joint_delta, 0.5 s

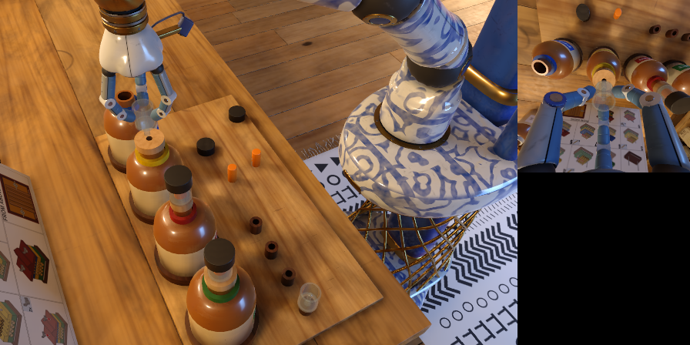R joints -22 46 -66 67 -138 -89 74, 605 -103 256, 0 1 -100, 33 94 1, 28, tips 0 -22 146, 19 11 146, -19 10 146. Torso joints 524. Base. Camera 718 446 744, -34 -55 -76, -88 47 5

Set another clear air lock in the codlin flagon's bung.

R496518502506497508502485t500511495i487492494m512492494
